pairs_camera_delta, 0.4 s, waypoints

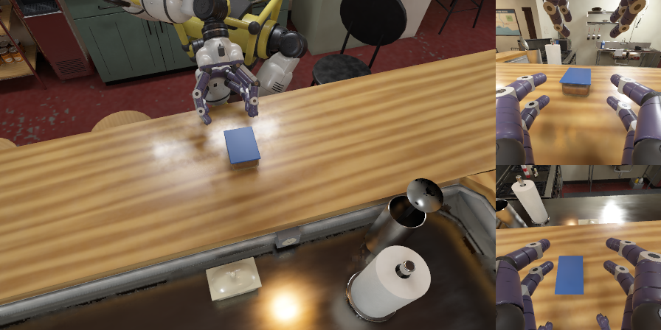R -59 -167 1114, 17 98 12, -98 19 -12, 126, tips 29 -76 235, 29 75 235, -29 76 234, -29 -76 235. L -81 -223 1332, 33 84 -42, -94 28 -18, 145, tips 30 85 235, 29 -85 235, -29 -85 235, -29 85 235. Camera 2152, 0 -55 -83

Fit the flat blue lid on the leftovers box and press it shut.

R: position x=-4 y=-3 z=-3 rotation rx=+0.0 ry=+0.2 rz=+0.4 grip=+1 thumb thumb_x=+0 thumb_y=+0 thumb_z=+0 index index_x=+0 index_y=+0 index_z=+0 middle middle_x=+0 middle_y=+0 middle_z=+0 ring ring_x=+0 ring_y=+0 ring_z=+0 | L: position x=-2 y=-3 z=+1 rotation rx=+0.6 ry=-0.3 rz=-0.4 grip=+1 thumb thumb_x=+0 thumb_y=+0 thumb_z=+0 index index_x=+0 index_y=+0 index_z=+0 middle middle_x=+0 middle_y=+0 middle_z=+0 ring ring_x=+0 ring_y=+0 ring_z=+0
